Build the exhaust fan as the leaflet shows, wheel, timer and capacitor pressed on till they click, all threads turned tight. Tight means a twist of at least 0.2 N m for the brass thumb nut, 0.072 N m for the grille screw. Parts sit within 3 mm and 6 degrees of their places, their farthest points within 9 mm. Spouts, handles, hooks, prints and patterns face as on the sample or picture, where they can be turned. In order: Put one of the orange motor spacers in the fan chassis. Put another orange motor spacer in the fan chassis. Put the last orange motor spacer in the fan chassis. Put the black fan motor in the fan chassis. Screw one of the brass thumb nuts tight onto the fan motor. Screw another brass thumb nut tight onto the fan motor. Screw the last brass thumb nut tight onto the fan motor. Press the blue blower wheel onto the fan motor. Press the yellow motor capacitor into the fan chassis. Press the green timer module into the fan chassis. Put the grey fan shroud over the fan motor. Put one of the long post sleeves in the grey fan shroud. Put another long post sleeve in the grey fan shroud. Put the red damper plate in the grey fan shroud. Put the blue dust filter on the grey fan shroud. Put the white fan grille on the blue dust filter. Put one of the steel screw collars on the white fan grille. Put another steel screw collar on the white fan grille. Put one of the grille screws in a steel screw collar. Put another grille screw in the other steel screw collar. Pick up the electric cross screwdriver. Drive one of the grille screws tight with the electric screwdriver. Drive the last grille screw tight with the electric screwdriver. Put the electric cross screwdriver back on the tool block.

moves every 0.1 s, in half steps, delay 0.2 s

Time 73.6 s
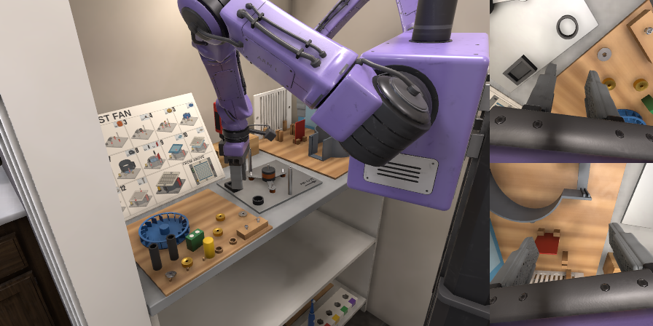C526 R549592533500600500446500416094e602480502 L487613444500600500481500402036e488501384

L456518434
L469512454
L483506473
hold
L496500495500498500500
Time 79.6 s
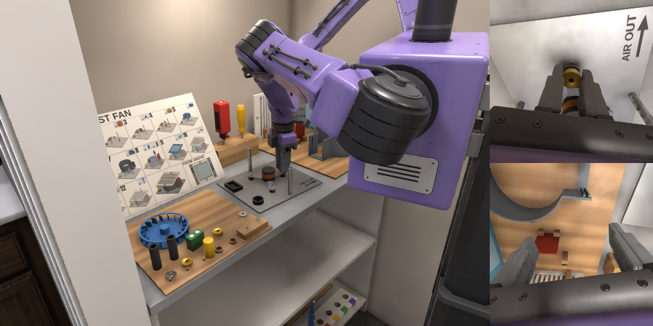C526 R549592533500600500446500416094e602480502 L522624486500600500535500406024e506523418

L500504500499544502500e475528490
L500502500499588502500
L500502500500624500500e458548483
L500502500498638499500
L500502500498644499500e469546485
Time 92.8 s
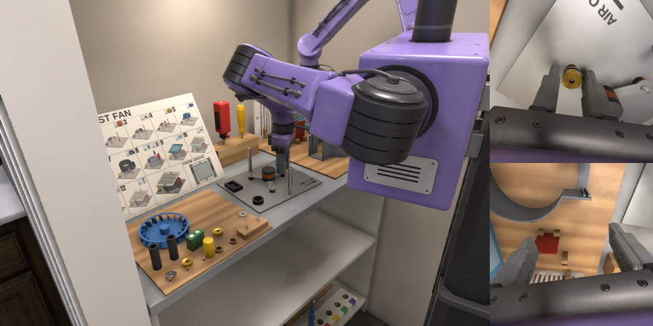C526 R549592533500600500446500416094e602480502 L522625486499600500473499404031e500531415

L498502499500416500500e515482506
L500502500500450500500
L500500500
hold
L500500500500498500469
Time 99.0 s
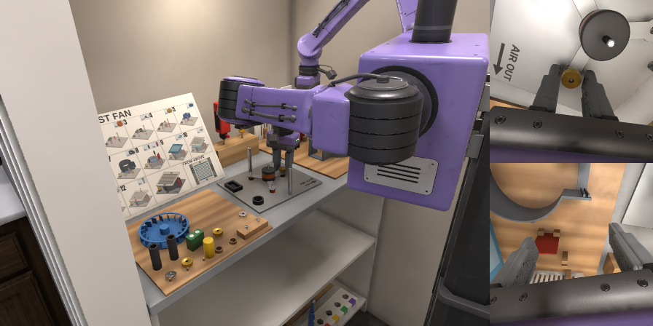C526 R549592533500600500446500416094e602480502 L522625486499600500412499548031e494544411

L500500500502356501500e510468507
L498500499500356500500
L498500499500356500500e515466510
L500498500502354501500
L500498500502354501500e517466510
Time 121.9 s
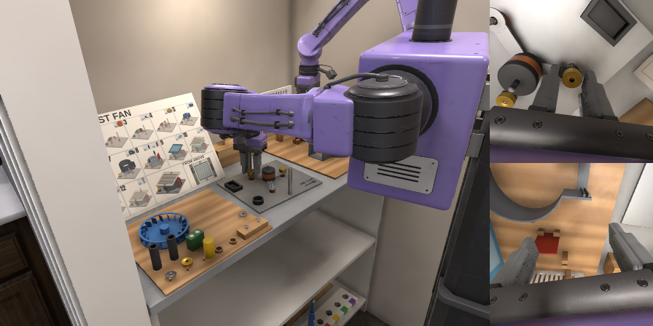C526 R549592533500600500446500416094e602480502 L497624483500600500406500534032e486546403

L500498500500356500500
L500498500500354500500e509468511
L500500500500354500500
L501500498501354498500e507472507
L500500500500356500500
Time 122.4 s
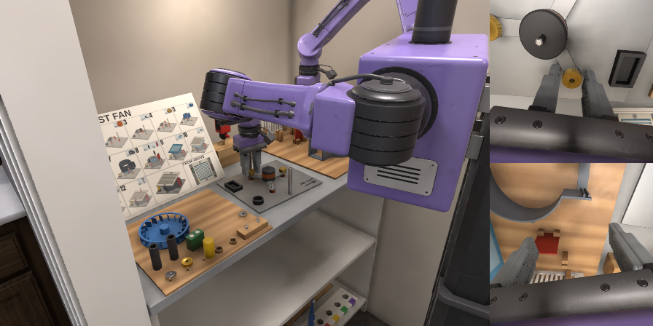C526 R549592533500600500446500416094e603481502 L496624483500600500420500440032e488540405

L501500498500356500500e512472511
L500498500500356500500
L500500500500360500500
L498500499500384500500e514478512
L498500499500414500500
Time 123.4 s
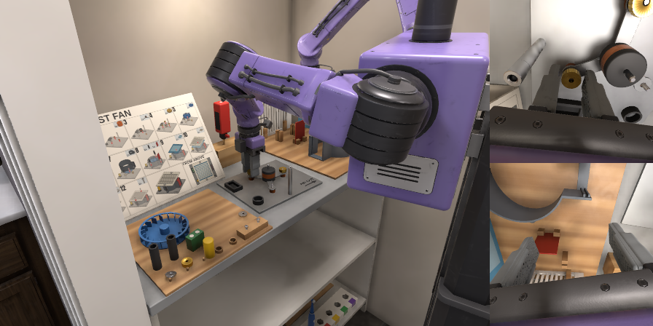C526 R549592533500600500446500416094e602480502 L496624482500600500560500420032e492530408

hold
hold
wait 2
L500500500500546500500
L500500500500590500500e486520488
L500500500501628498500
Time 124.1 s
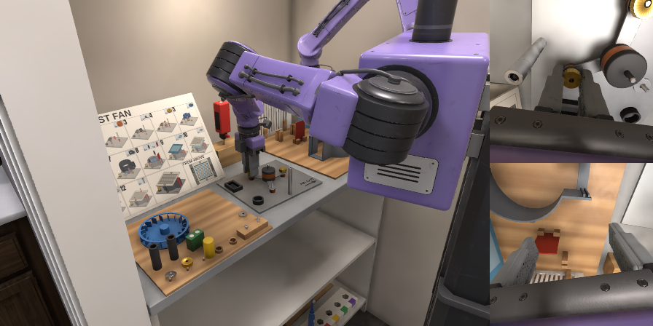C526 R549592533500600500446500416094e602480502 L496624482500600500561499421024e492530408

L500500500501642498500e480534483
L500500500500646500500
L500500500500648500500e484536484
L500498500500648500500
Re501504498 L501498498500648500500e486536485
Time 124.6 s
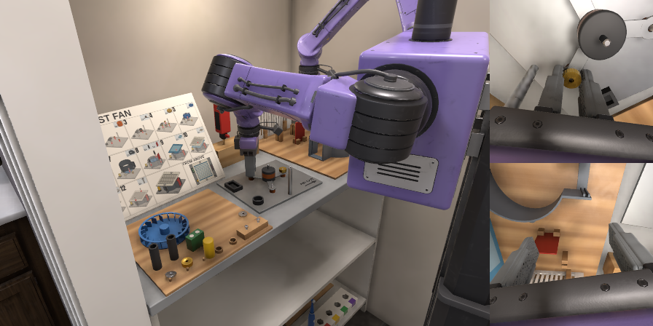C526 R549592533500600500446500416094e602480502 L496624482500600500479500402024e489535406

L501498498500648500500
L501498498500648500500e491532489
L501498498500648500500
L501498498500648500500e495534494
L501498498500648500500
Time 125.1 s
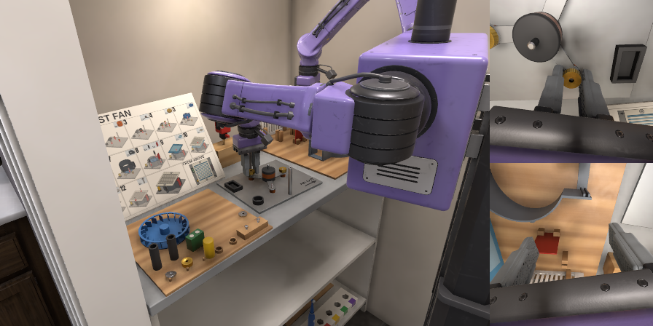C526 R548592534500600500446500416094e602480502 L496624482500600500406500467024e487541404

L501498498500648500500e495534489
L500498500500650500500
L500498500500650500500e499528492
L500498500500648500500
L500498500500648500500e500528493
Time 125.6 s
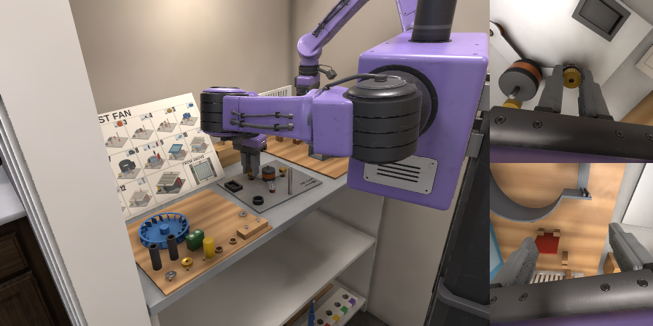C526 R549592534500600500446500416094e602480502 L496624482500600500423500563024e486548402

L500498500500648500500
L500498500500648500500e502528494
L500498500500648500500
L500498500500650500500e503526495
L500498500500650500500
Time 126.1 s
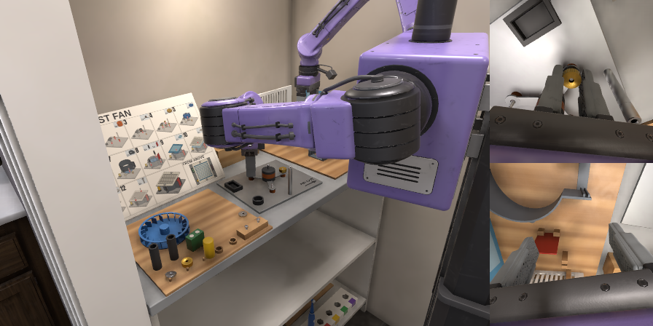C526 R549592533500600500446500416094e602480502 L496625482500600500513500599024e486553401

L500498500500650500500e503524495
L500498500500648500500
L500498500500648500500e505524496
L500498500500648500500
L500498500500642500510e505520496
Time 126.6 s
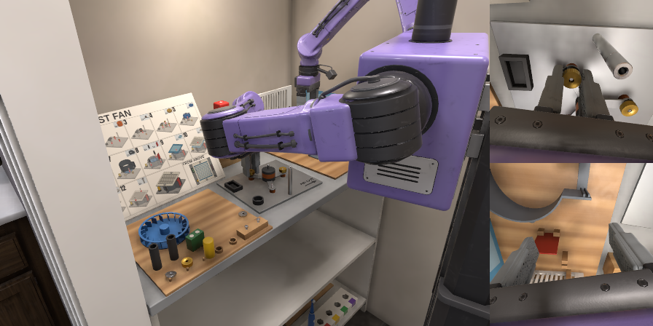C526 R549592533500600500446500416094e602480502 L496625482501600500592500540024e487557400

L500498500500604500508
hold
hold
L500500500500500500500
L500500500500458500500
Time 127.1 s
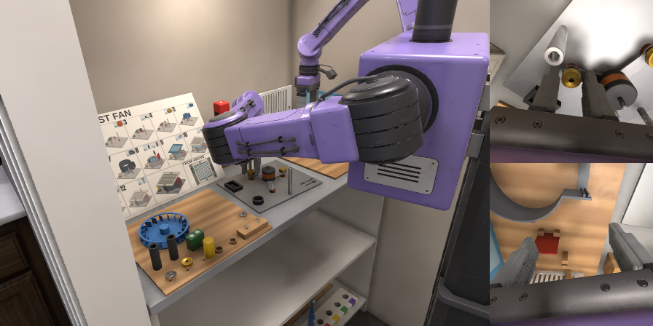C526 R549592533500600500446500416094e602480502 L496624482500600500594500467032e488560400

L500500500500414500500e497490500
L500500500500378500500
L500500500500362500500e496484499
L498500499500356500500
L500498500500356500500e496480502
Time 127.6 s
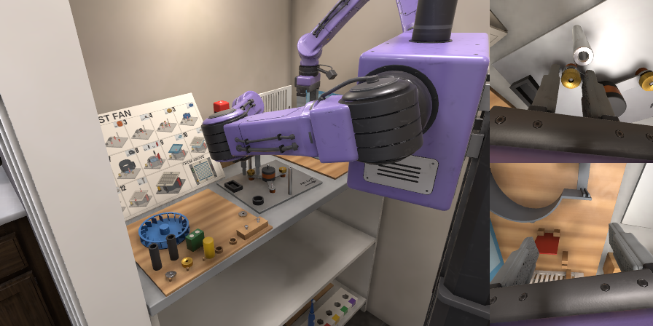C526 R549592533500600500446500416094e602480502 L496624482501600500599500510032e487559400

L501498498500356500500e496482502
L500498500500356500500
L501500498500356500500e498482503
L500500500500354500500
L500500500500354500500e499482504
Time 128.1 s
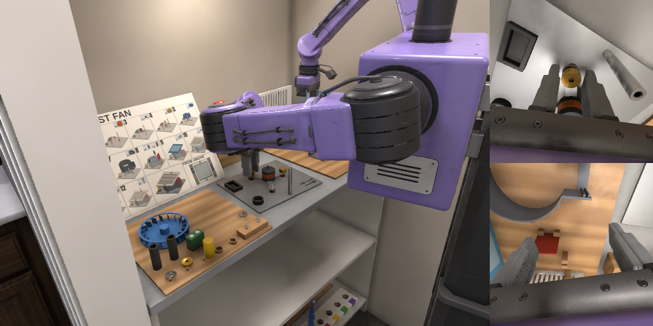C526 R549592533500600500446500416094e602480502 L496624482501600500546500589032e486555400

L500500500500354500500
L500500500500356500500
L500500500500356500500e499474504
L500498500500356500500
L501498498498356499500e503478507
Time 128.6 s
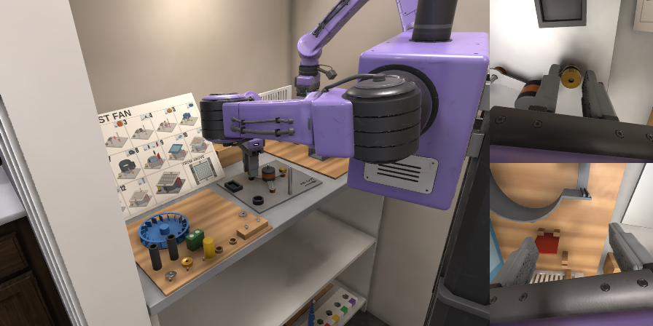C526 R549592533500600500446500416094e602480502 L496624482500600500450500587032e486550401

L500498500500354500500
L500500500500354500500e504478508
L500500500500354500500
L500500500501356498500
L498498499500356500500e506468509
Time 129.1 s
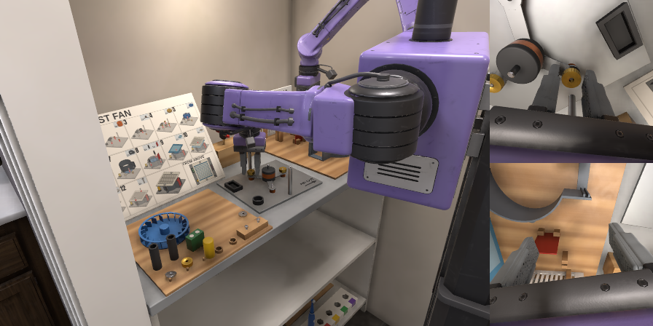C526 R549592533500600500446500416094e602480502 L496624482500600500400500505032e487545403

L501500498500356500500
L501500498500356500500e507474507
L500500500500354500500
L500500500500354500500e510474510
L500498500501354498500
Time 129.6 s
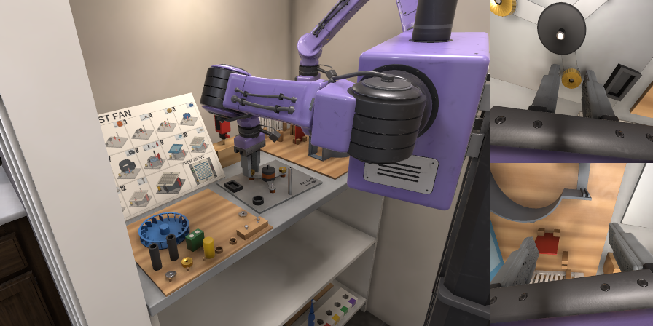C526 R549592533500600500446500416094e602480502 L496624482500600500441500419032e488539405

L498498499500356500500
L498500499500360500500e517468514
L500500500500384500500
L500500500500414500500
L500500500500450500500
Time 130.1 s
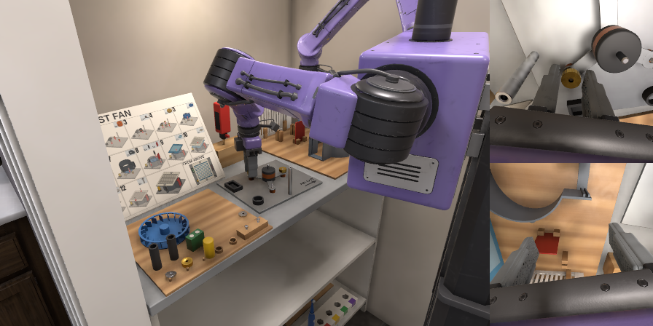C526 R549592533500600500446500416094e602480502 L496624482500600500535500407032e491532407

hold
L500500500
L500500500500498500468
hold
hold
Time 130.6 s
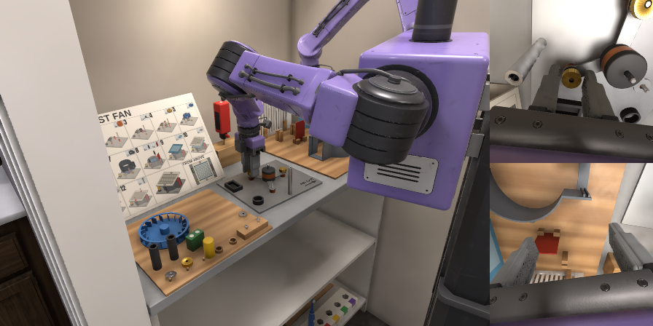C526 R549592533500600500446500416094e602480502 L496624482500600500561499421027e492530409

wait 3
L500500500500546500500e490516493
L500500500500592500500
L500500500500628500500e480534483
L500500500500642500500
L500500500501646498500e483534486
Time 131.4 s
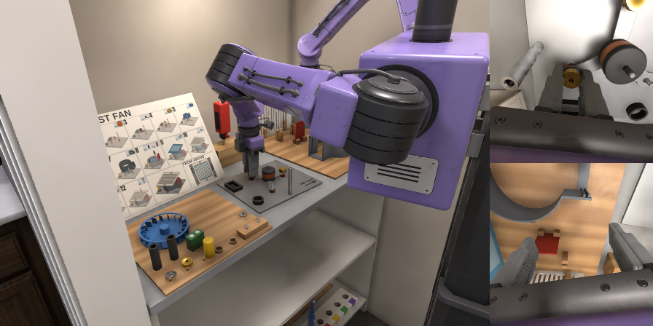C526 R549592533500600500446500416094e602480502 L496624482500600500546500411024e491532408

L500500500501648498500e483538483
L500500500500648500500
L500500500500648500500
L500500500500648500500e490532486
L500500500500648500500
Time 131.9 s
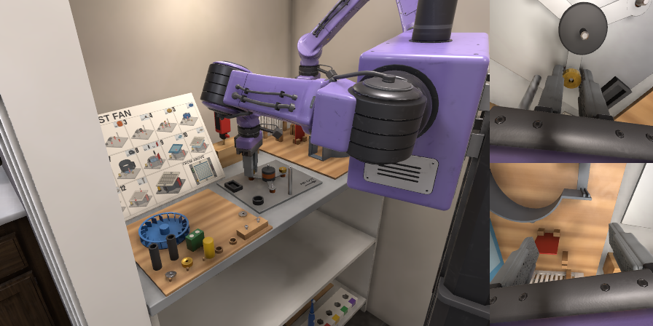C526 R549592533500600500446500416094e602480502 L496624482500600500450500413024e488538405

L500500500500648500500e492536487
L500500500500648500500
L500500500500648500500e495532487
L500500500500648500500
L500500500500648500500e496530488
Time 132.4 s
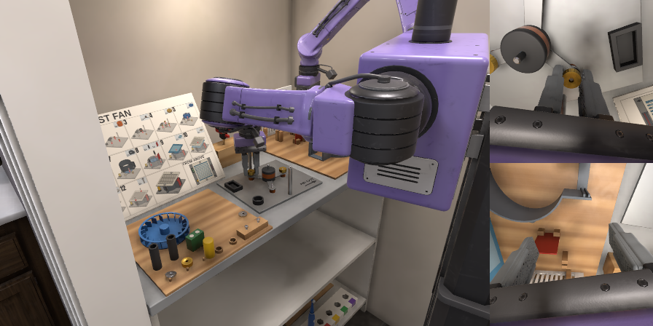C526 R549592533500600500446500416094e602480502 L496625482500600500400500497024e487544403

L500500500500650500500
L500500500500650500500e500530493
L500500500500650500500
L500500500500648500500e502528494
L500500500500648500500
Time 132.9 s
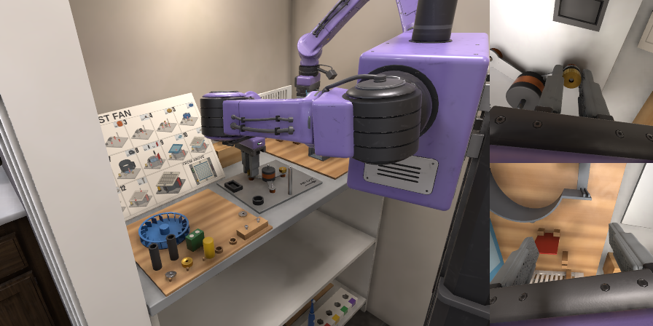C526 R549592533500600500446500416094e602480502 L496625482500600500445500584024e486550402

L500500500500648500500e502526494
L500500500500648500500
L500498500500648500500e503524495
L500498500500648500500
L500498500500648500500e503520495
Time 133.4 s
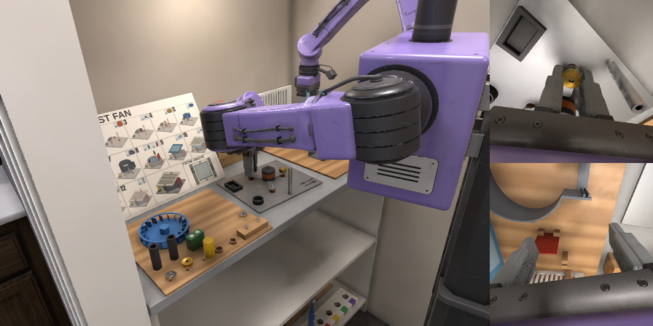C526 R549592533500600500446500416094e602480502 L496625482500600500543500590024e486555400

L500498500500650500500
L500498500500650500500e505522496
L500498500500642500510
L500498500500604500508
hold
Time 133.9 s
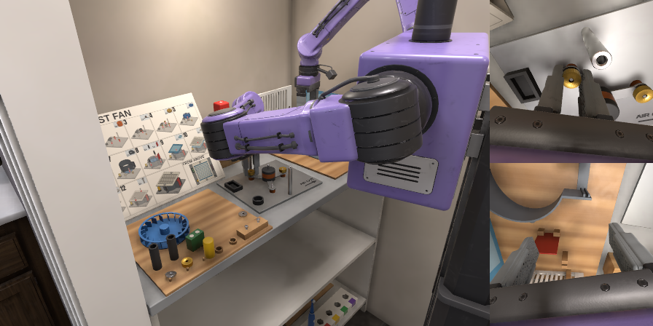C526 R549592533500600500446500416094e602480502 L496625482500600500599500510024e487559400

hold
L501502498500500500500
L501500498500458500500e500504497
L500500500500412500500
L500500500500378500500
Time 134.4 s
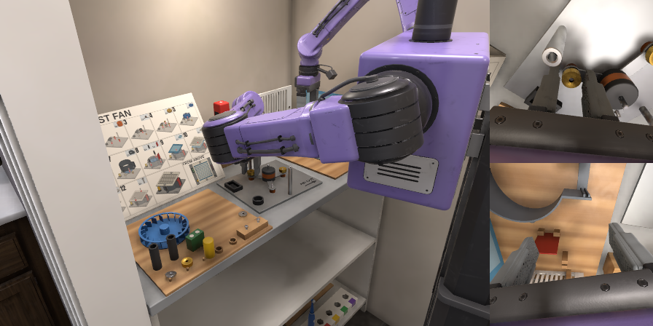C526 R549592533500600500446500416094e602480502 L496624482500600500594500466032e488560400

L500500500500362500500e496482502
L500500500500358500500
L500500500500356500500e498486503
L498500499500356500500
L500500500500354500500e498482503
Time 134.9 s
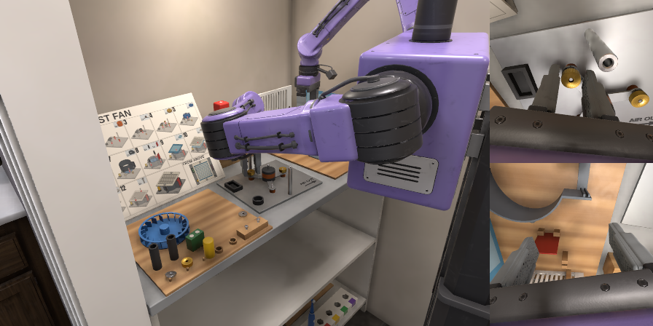C526 R549592533500600500446500416094e602480502 L496625482500600500592500539032e487558400

L500498500500354500500
L501498498500354500500e498482503
L500498500500356500500
L500500500500356500500
L500500500500356500500e500476507
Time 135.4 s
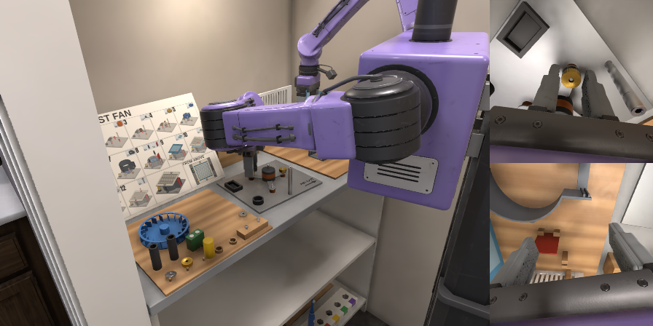C526 R549592533500600500446500416094e602480502 L496625482500600500517500599032e486553401

L500500500500356500500
L501500498500356500500e501478508
L500500500500356500500
L500500500501354498500e500476503
L498500499501354498500
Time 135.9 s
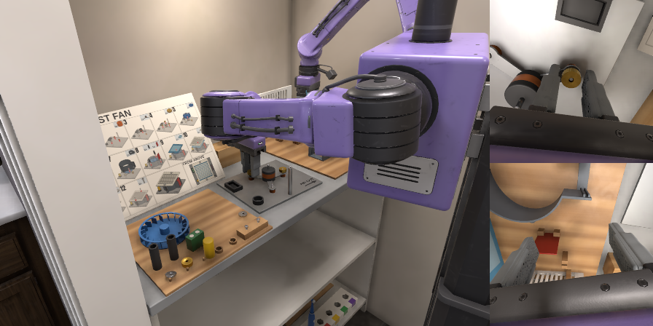C526 R549592533500600500446500416094e602480502 L496625482500600500427500568032e486549402

L500498500501354498500e503476510
L500498500498356499500
L500498500498356499500e507472510
L501500498500356500500
L500500500500354500500e507474507
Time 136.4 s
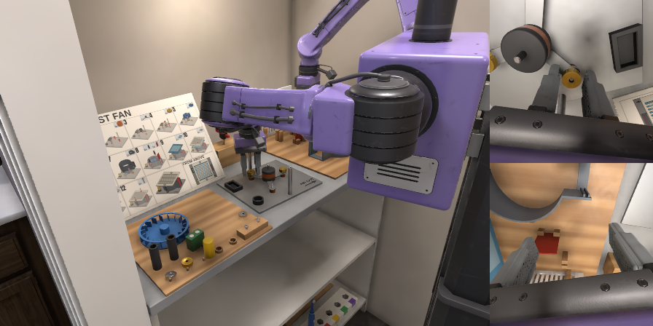C526 R549592533500600500446500416094e602480502 L496625482500600500403500475032e487543403

L498500499500354500500
L500500500500354500500e510474510
L500498500500356500500
L501500498500356500500
L498500499500360500500e515468510
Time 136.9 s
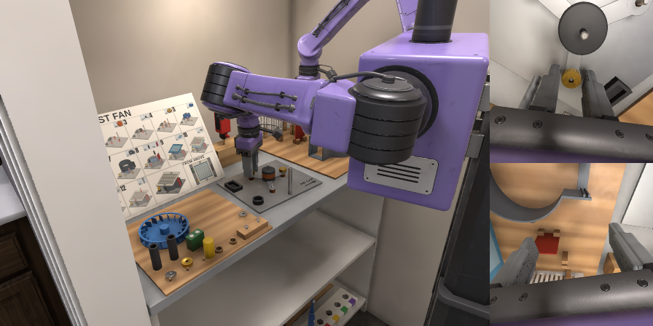C526 R549592533500600500446500416094e602480502 L496625482500600500468500405032e489537405

L500500500500384500500
L498500499500414500500
L500500500500450500500
hold
hold
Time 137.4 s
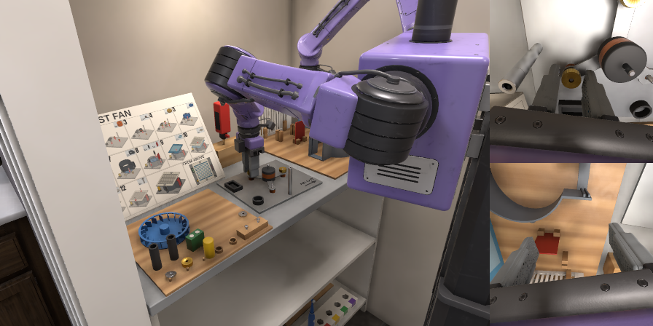C526 R549592533500600500446500416094e602480502 L496625482500600500553500415032e491532408

L500500500500498500468
hold
hold
hold
hold
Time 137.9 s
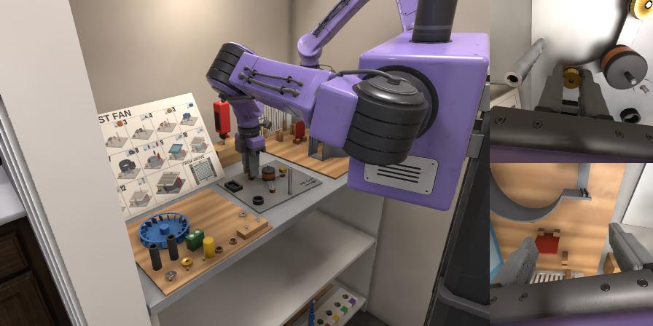C526 R549592533500600500446500416094e602480502 L496625482500600500561500421024e492531408

hold
L500500500500546500500e490516493
L500500500500592500500
L500500500500628500500
L500500500500642500500e483532483
L500500500500646500500
L500500500500648500500e483538483
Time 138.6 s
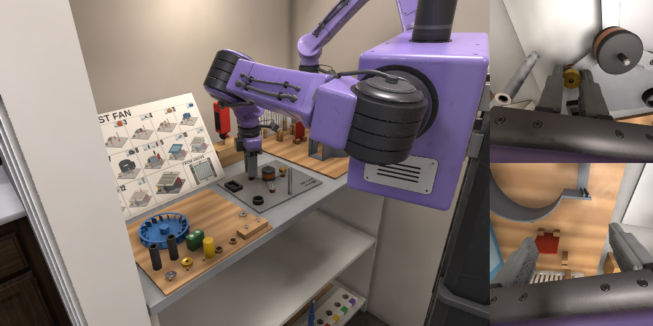C526 R549592533500600500446500416094e602480502 L496625482500600500519500402024e491533407

L500500500500648500500
L500500500500648500500e489534487
L500500500500648500500
L500500500500648500500e493532490
L500500500500648500500
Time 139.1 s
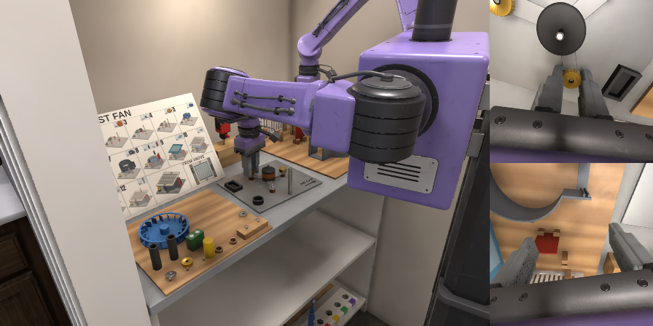C526 R549592533500600500446500416094e602480502 L496625482500600500426500432024e488540405

L500500500500648500500e494534488
L500500500500648500500
L500500500500648500500e497534493
L500500500500648500500
L500500500500650500500e499528492
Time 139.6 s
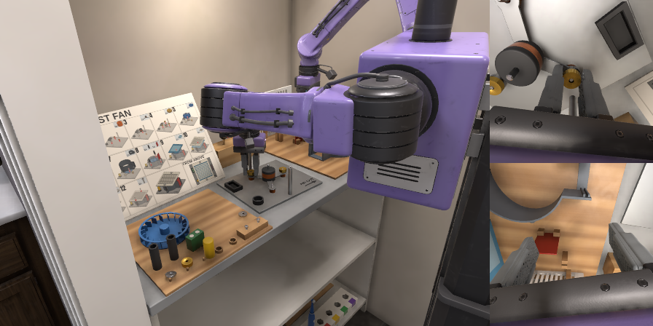C526 R549592533500600500446500416094e602480502 L496625482500600500404500527024e486546402

L500498500500650500500e501528496
L500498500500650500500
L500498500500648500500e502526494
L500498500500648500500
L500498500500648500500e503526495
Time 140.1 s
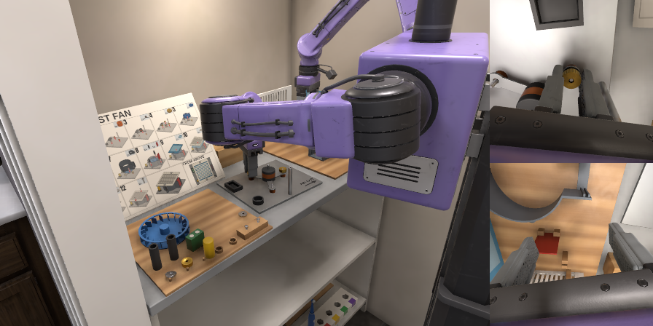C526 R549592534500600500446500416094e602480502 L496625482501600500473500596024e486551401

L500498500500648500500
L500498500500648500500e503524495
L501498498500648500500
L501498498500648500500e503522495
L501498498500650500500
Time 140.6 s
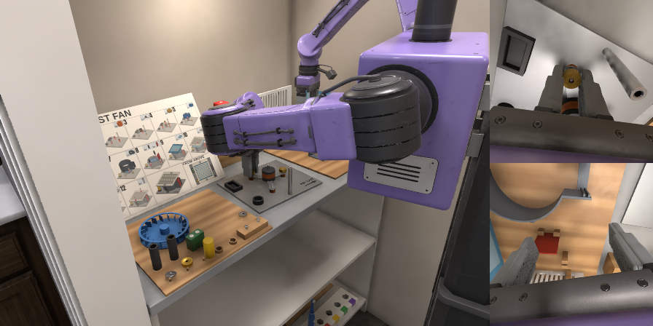C526 R549592533500600500446500416094e602480502 L496625482501600500568500573024e487556400

L501498498500650500500e505522496
L501498498500642500510
L500498500500604500508
hold
hold
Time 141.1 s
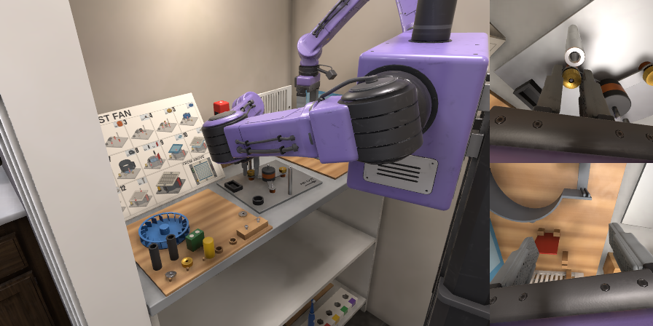C526 R549592534500600500446500416094e602480502 L496625482500600499598500482034e487560400

L500500500500500500500
L500500500500458500500e500500497
L501500498500412500500
L501500498500378500500e497490500
L500500500500362500500
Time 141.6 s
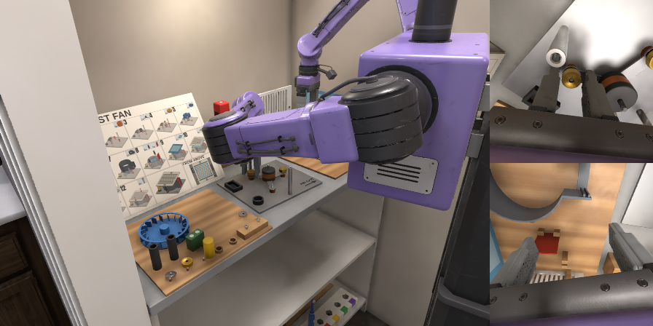C526 R549592534500600500446500416094e602480502 L496625483500600500597500476032e488560400

L500500500500358500500e496484499
L500500500500356500500
L500500500500356500500e496482502
L498500499500354500500
L498498499500354500500e498484503
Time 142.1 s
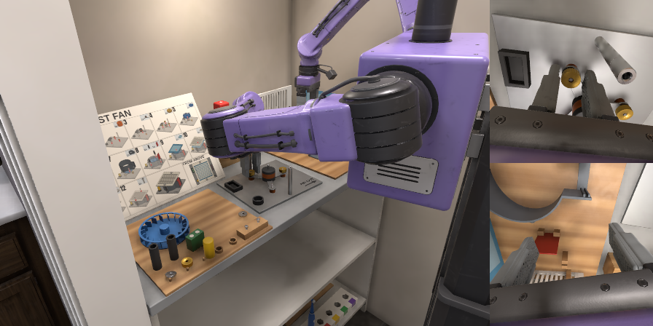C526 R549592533500600500446500416094e602480502 L496625482501600500577500564032e487557400

L500498500500354500500
L500500500500356500500e499482504
L500500500500356500500
L501500498500356500500e498476503
L500498500500356500500
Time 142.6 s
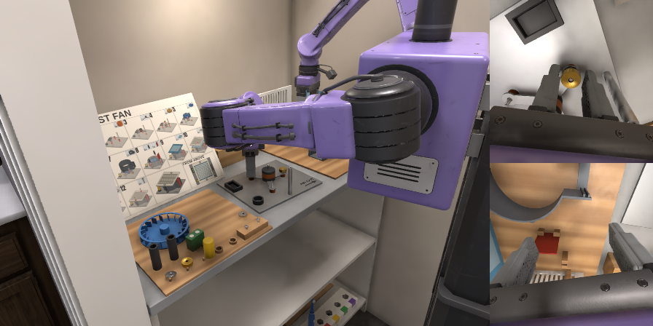C526 R549592533500600500446500416094e602480502 L496625482500600500487500599032e486553401

L501500498500356500500e499478504
L500500500500354500500
L500500500498354499500e504476508
L500498500500354500500
L500498500500356500500e504474508
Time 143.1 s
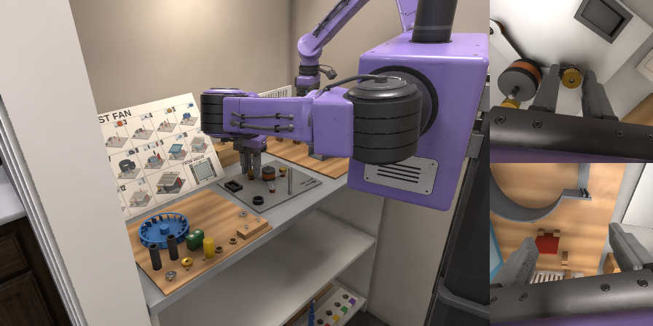C526 R549592533500600500446500416094e602480502 L496625482500600500410500543032e486548402

L500500500500356500500
L500500500501356498500e504474508
L500500500501354498500e504474505
L500500500500354500500
L501500498500356500500e509472511
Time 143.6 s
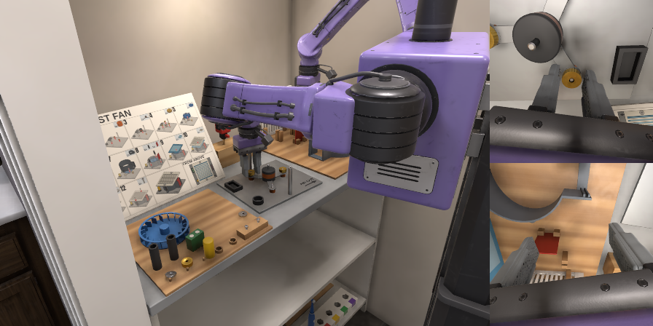C526 R549592533500600500446500416094e602480502 L496625483500600500415500448032e487542404

L498498499500356500500
L500498500500356500500e510472510
L500498500500356500500
L500500500500360500500
L500502500500384500500e514478512
